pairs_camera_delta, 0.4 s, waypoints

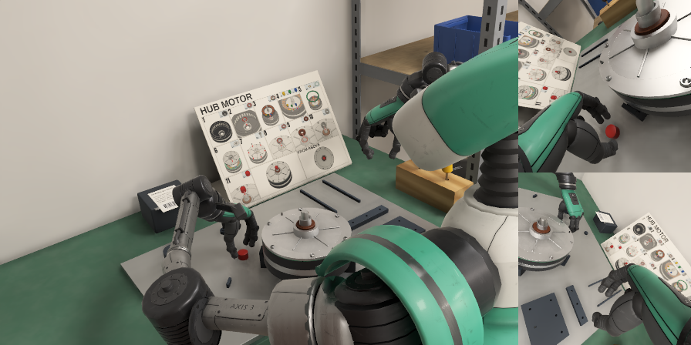R 278 -46 1193, 10 88 46, -93 -9 37, 34, tips 15 22 124, 24 71 126, 6 71 125, -10 40 66, -21 39 59. L -40 170 1193, 9 88 47, -60 42 -68, 37, tips 15 -21 125, 23 -73 125, 6 -73 125, -10 -40 66, -21 -39 60. Base. Camera 742, -9 -88 -46

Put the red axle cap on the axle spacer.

R: position x=+0 y=+0 z=+0 grip=+1 thumb thumb_x=+0 thumb_y=-1 thumb_z=+0 index index_x=+0 index_y=+0 index_z=+0 middle middle_x=+0 middle_y=+0 middle_z=+0 ring ring_x=+0 ring_y=+0 ring_z=-1 little little_x=+0 little_y=+0 little_z=+0 | L: position x=+2 y=+14 z=+8 rotation rx=+0.0 ry=+0.1 rz=+0.1 grip=+1 thumb thumb_x=+0 thumb_y=+0 thumb_z=+0 index index_x=+0 index_y=+0 index_z=+0 middle middle_x=+0 middle_y=+0 middle_z=+0 ring ring_x=-1 ring_y=+0 ring_z=+0 little little_x=+0 little_y=+0 little_z=+0 | base forward=+0 left=+0 turn_left=+0.0
